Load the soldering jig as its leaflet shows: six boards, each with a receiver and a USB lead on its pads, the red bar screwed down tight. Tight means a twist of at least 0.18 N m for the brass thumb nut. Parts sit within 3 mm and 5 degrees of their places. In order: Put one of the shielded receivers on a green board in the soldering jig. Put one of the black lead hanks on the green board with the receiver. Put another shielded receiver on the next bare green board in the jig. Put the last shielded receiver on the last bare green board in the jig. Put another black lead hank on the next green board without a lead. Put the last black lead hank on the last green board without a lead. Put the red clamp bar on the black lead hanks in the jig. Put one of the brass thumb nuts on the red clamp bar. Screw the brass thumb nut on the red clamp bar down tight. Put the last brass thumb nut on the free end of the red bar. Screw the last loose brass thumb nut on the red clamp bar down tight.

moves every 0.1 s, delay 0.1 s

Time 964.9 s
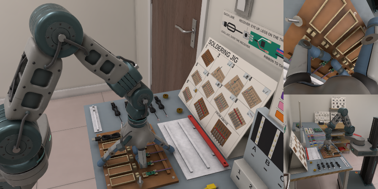C533 R493662404497600499472500596008t500487627i624500638m500514627r377500639e454542382

R507500498
R505500498
R502500499
R500500501i500500501
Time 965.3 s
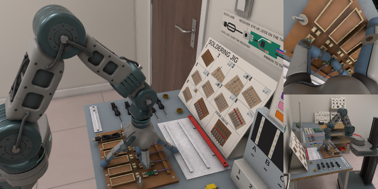C533 R496662404497600500472500596009t500487627i624500638m500515628r376500639e455543382

R499499503m500498499
R497496504
R495491503
R495486501
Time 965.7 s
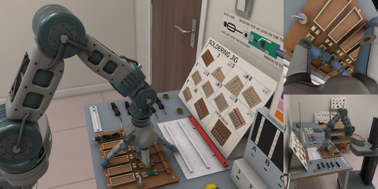C533 R496662404497600499472500596008t500487627i624500638m500514628r376500639e455543383

R496483500
R498486500
R499491500
hold
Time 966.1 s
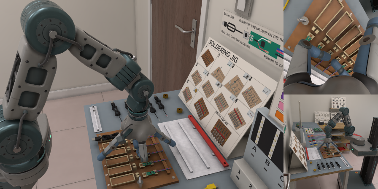C533 R494655405497600500472500596008t500487627i624500638m500513627r376500639e450540381

hold
hold
R496495506
R491492514500500499500
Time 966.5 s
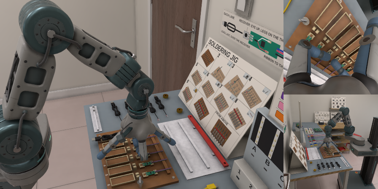C533 R494654405497600499472500596008t500487627i624500638m500513627r376500639e450539380

R482494525500500498500
R475498535501500498500
R470499542501500498500
R468499545501500497500
